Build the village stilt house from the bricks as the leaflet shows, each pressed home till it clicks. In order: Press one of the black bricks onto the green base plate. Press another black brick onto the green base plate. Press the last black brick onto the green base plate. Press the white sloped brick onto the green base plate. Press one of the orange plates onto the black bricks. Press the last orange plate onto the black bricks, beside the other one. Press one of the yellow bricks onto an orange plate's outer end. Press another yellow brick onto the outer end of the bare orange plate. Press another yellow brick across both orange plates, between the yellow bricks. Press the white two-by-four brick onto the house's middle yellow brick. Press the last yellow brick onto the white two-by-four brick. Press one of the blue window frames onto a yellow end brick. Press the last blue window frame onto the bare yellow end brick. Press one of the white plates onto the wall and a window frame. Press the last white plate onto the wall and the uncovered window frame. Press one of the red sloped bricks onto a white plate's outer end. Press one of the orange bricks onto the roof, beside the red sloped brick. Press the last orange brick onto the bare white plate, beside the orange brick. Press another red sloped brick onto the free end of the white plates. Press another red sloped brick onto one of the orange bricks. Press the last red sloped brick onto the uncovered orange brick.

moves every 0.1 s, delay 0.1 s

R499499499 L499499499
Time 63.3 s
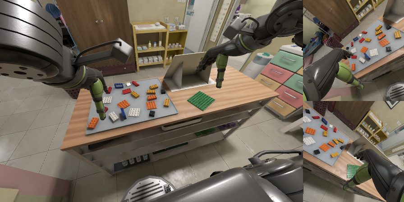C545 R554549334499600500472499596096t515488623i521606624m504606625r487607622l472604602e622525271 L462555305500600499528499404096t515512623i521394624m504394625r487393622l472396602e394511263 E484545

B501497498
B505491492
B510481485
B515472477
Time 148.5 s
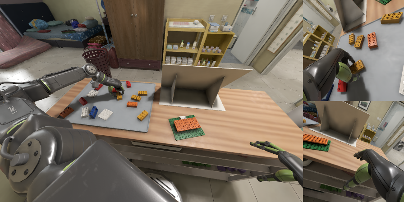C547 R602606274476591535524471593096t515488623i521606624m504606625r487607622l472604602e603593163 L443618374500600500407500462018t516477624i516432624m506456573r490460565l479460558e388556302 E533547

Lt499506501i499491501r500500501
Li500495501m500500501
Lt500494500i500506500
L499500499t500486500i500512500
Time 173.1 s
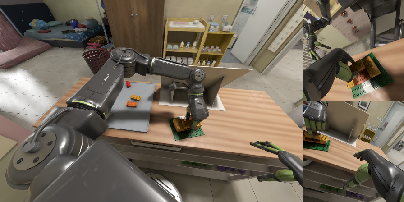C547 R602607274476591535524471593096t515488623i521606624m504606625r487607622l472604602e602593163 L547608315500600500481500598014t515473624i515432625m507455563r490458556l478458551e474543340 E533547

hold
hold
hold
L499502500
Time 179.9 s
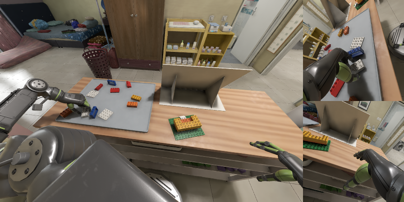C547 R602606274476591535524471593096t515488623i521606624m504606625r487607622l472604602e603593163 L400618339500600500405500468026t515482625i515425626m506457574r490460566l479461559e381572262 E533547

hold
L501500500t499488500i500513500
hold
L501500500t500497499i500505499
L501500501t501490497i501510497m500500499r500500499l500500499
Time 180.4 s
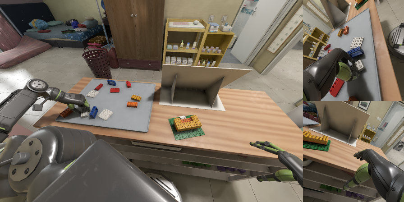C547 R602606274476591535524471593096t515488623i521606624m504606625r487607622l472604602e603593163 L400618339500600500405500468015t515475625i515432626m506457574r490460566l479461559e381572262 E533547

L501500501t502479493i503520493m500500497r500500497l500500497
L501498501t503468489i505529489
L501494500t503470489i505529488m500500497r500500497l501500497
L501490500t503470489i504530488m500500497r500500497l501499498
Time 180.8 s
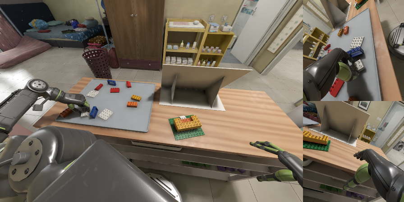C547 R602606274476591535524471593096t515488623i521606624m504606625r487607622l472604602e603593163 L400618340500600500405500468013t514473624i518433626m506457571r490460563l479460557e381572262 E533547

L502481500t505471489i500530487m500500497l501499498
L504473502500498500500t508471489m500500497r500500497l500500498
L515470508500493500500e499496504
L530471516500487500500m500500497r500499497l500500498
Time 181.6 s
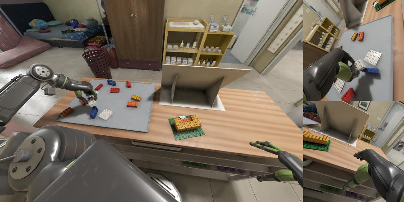C547 R602607274476591535524471593096t515488623i521606624m504606625r487607622l472604602e603593163 L421600349499600499420499440013t516473624i516433625m506457564r490459557l478459552e380565269 E533547

L561492518501476499500m500499499r500498499l500499499e502487532
L562494515500477499500e505485541
L563495511500477499500e511483550
L564496507500478499500e518483557
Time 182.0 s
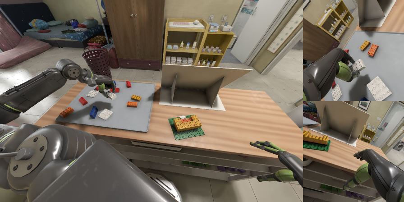C547 R602606274476591535524471593096t515488623i521606624m504606625r487607622l472604602e603593163 L447597357499600499445499416014t516473624i516433625m506456563r490458556l478458551e382558287 E533547

L564497502500479499500
L564498498501479499500
L564499492500480499500
L563499488500482499500
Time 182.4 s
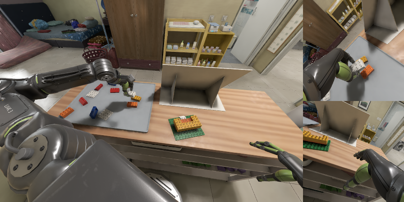C547 R602607274476591534524471593096t515488623i521606624m504606625r487607622l472604602e603593163 L475597357500600500474500404014t517473624i516433625m506456563r490457556l478458551e397549315 E533547

L562500484500484500500
L560501480500486500500
L559501475500488499500e578485538
L557502472500489499500e580488528
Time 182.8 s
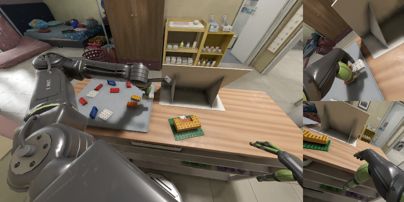C547 R602607274476591534524471593096t515488623i521606624m504606625r487607622l472604602e603593162 L501597349500600500496500400014t517473624i516433625m506456563r490457556l478458551e428542337 E533547

L555502468500490500500e581492519
L553503465499491500500e581489508
L551504462499493499500e579476496
L549504461500494499500t502470489m500499499e576469486
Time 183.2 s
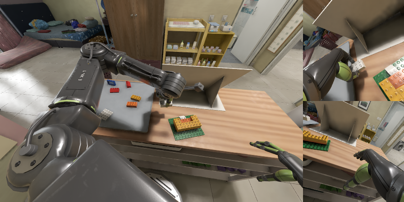C547 R602607274476591534524471593096t515488623i521606624m504606625r487607622l472604602e602593163 L524599335499600500511500401014t517473624i516433625m506456563r490457556l478458551e463535341 E533547

L543504462500495500500e568481482
L537505464500496500500e558490480
L529506470e545492480
L521507478499499499500e532497484
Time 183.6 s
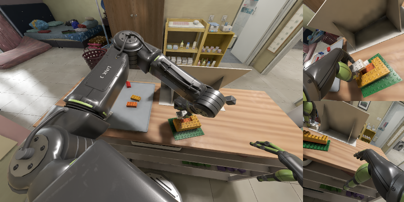C547 R602607274476591534524471593096t515488623i521606624m504606625r487607622l472604602e602593163 L542601320499600500518501402014t516473624i516433625m506455562r490457556l478458551e488529333 E533547

L511508488
L503509496
L499505500
hold
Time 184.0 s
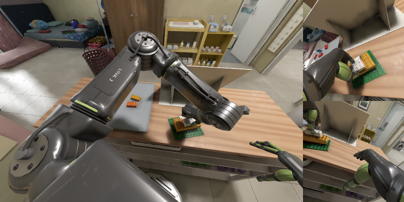C547 R602607274476591534524471593096t515488623i521606624m504606625r487607622l472604602e602593163 L547605315500600500519500402014t516473624i516433625m506455562r490457556l478458551e493530331 E533547

hold
hold
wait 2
L497499499
hold
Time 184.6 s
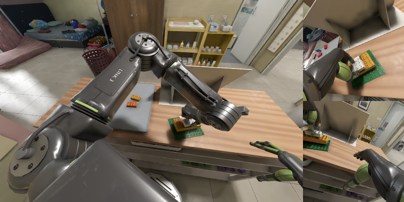C547 R602607274476591535524471593096t515488623i521606624m504606625r487607622l472604602e602593163 L547605315500600500519500402014t516473624i516433625m506455562r490457556l478458551e493530331 E533547

L498499500
hold
hold
L499502499500499501500
L499504499
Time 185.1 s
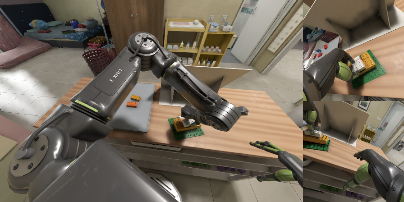C547 R602607274476591535524471593096t515488623i521606624m504606625r487607622l472604602e602593163 L547605315500600500519500402014t516473624i516433625m506455562r490457556l478458551e493530331 E533547

L499505499
L499504500
hold
hold
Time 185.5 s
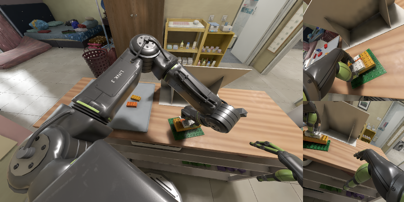C547 R602607274476591535524471593096t515488623i521606624m504606625r487607622l472604602e602593163 L547607315499600500519500402014t516473624i516433625m506455562r490457556l478458551e494532331 E533547

L498506500500500501500
L498512499
L497515499499500501500
L497517499
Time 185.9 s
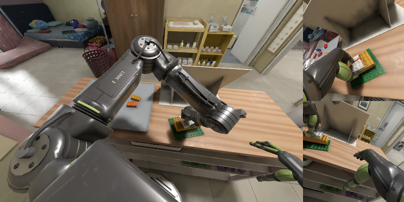C546 R602607274476591535524471593096t515488623i521606624m504606625r487607622l472604602e602593163 L547609315498600500520500402014t516473624i516433625m506455562r490457556l478458551e495533331 E533547

L497515499
hold
hold
L498505499t502477493i503523493
L499500500500500500500t501492498i501508498
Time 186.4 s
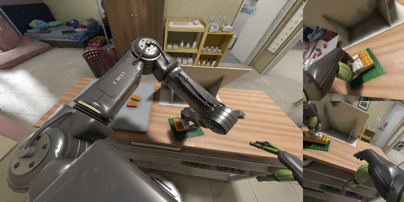C546 R602607274476591535524471593096t515488623i521606624m504606625r487607622l472604602e602593163 L547610315498600500520500402014t516473624i516433625m506455562r490457556l478458551e495533331 E533547

L499499500t500501500i500499500
L499498500t500503500i500497500
L498493499t500504500i500495500
L498487500t500508500i500492500m500501505r500500503l500502504
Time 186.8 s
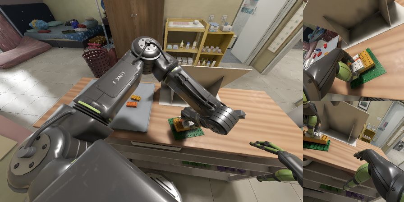C547 R602607274476591535524471593096t515488623i521606624m504606625r487607622l472604602e602593163 L547609315498600500520500402018t516476624i515430625m506455562r490457556l478458551e494532331 E533547

L494480503t500506500i500494500m500502507r500501504l500501503
L487476508500501500500i500498500m500501508r500502507l501502506e482482504
L474480518500502500500m500500506l501500503e467483510
L461488528500503500500m500500505r499500503l500500503e453491515
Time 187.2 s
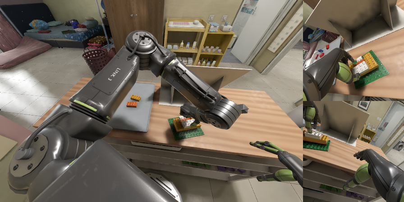C547 R602607274476591535524471593096t515488623i521606624m504606625r487607622l472604602e602593163 L543600318499600500518500402027t515482624i515424625m506456570r490459562l478460556e486526333 E533547

L453494534500504500500r500500502l500500502e440495517
L450498536500506500500r500500502e434499513
L448501537500508500500e427503508
L448503537500509500500r500500501l500500501e424508501
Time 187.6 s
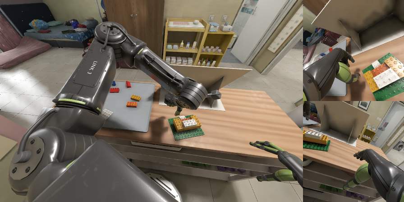C547 R602607274476591535524471593096t515488623i521606624m504606625r487607622l472604602e602593163 L523599332499600500511500401027t515482624i515425625m506457574r490459565l478460558e457526339 E533547

L449504537501510500500e422513494
L449507537501511500500e421519486
L449507536500512500500l501501501e422523477
L449508536500513500500e426534470
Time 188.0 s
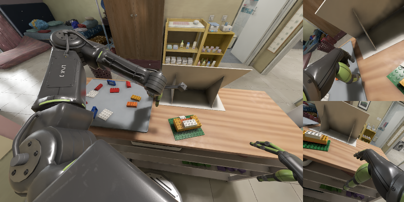C547 R602606274476591535524471593096t515488623i521606624m504606625r487607622l472604602e602593163 L501601348499600500495500400027t515482624i515425625m506457574r490459566l478460559e423533333 E533547

L451510535501514500500e435537465
L453511533501514500500
L460511528500513500500
L469510523500511500500
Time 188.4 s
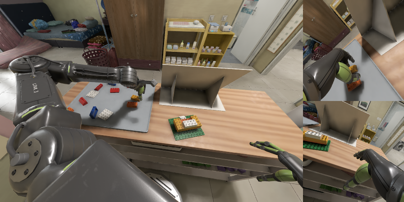C547 R602607274476591535524471593096t515488623i521606624m504606625r487607622l472604602e603593163 L481606363500600500475500403027t515482624i515425625m506457574r490459566l479461560e399547318 E533547

L479510516501508500500
L487508510501505500500
L494505504
hold
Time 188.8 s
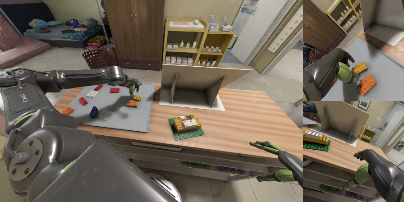C547 R602607274476591535524471593096t515488623i521606624m504606625r487607622l472604602e603593163 L473610369500600500464500407027t515482624i515425625m506457574r490459566l479461560e395550313 E533547

hold
hold
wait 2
L502499500500501500500
hold
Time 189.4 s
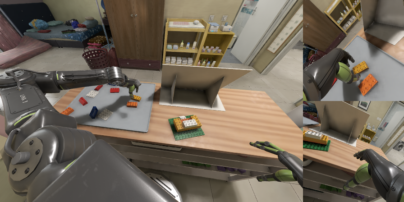C547 R602607274476591535524471593096t515488623i521606624m504606625r487607622l472604602e603593163 L473610369500600501464501407027t515482624i515425625m506457574r490459566l479461560e395550313 E533547

hold
L501500499
hold
hold
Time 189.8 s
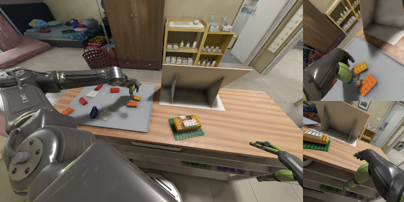C547 R602607274476591535524471593096t515488623i521606624m504606625r487607622l472604602e603593163 L473610369500600501464501407027t515482624i515425625m506457574r490459566l479461560e395550313 E533547

L501503500
L502509501
L501514501
L501516500
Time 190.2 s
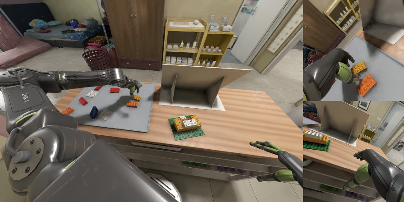C547 R602607274476591535524471593096t515488623i521606624m504606625r487607622l472604602e603593163 L473614369500600500464500407027t515482624i515425625m506457574r490459566l479461560e396550314 E533547

L501512500
L500507500
hold
hold
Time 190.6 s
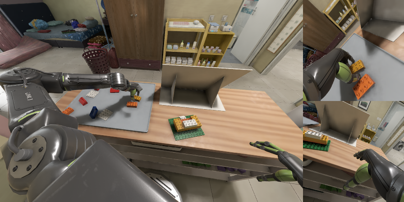C547 R602607274476591535524471593096t515488623i521606624m504606625r487607622l472604602e603593163 L474618369500600500464500407027t515482624i515425625m506457574r490459566l479461560e397550315 E533547

L500500500
hold
Lt500494500i500505500
L500500499t500488500i500511500
L500501499i500511500
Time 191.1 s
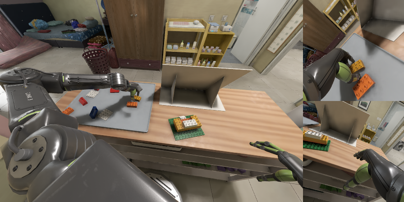C547 R602607274476591535524471593096t515488623i521606624m504606625r487607622l472604602e603593163 L473618369500600501464501407019t515477624i516429625m506457574r490459566l479461560e397550315 E533547

L500501500t500499500i500502500
Lt500491497i501510497m500500499r500500499l500499499
Lt502479493i503521492m500500497r500500497l500500497
L500499500t503471489i504528489l501500497
L500495500t503472490m500500497r500500497l501500497
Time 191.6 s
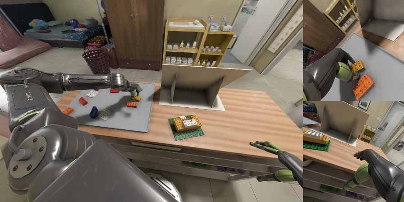C547 R602607274476591535524471593096t515488623i521606624m504606625r487607622l472604602e603593163 L473619369500600500464500407014t515474624i515433625m506456572r490459564l479461558e397550315 E533547

L501490499500499500500t503471489i505528489m500500497r500500497l501499497
L507484494500497500500m500500497
L515480489500494500500m500500497r500500497l500500498
L528481480500491500500t502472490m500500497l500500498
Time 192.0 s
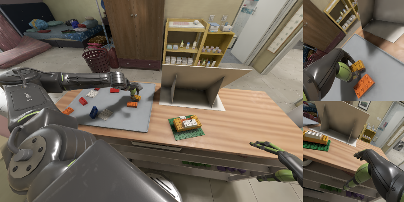C547 R602607274476591535524471593096t515488623i521606624m504606625r487607622l472604602e603593163 L475614368500600500467500406013t516473624i517433625m506456568r490460560l479460555e398549316 E533547

L538483472499487500500m500500497r500499497l500500498
L547484466499485500500
L552484462500484500500t504471490m500499497l500499499e563475541
L554485461500485500500r499499498l500499499e574475538
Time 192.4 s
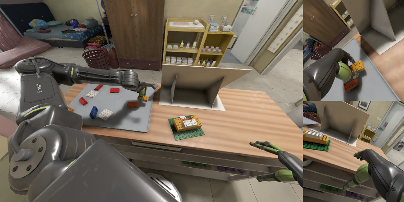C547 R602607274476591534524471593096t515488623i521606624m504606625r487607622l472604602e603593163 L493607355500600500486500401013t514473624i517433625m506456565r490459557l479460552e417541331 E533547

L553486461500486500500e579477530
L553487460499488500500e583481520
L553488460499489500500t505471489r500499499l500499499e583485510
L553489460499490500500e583489500
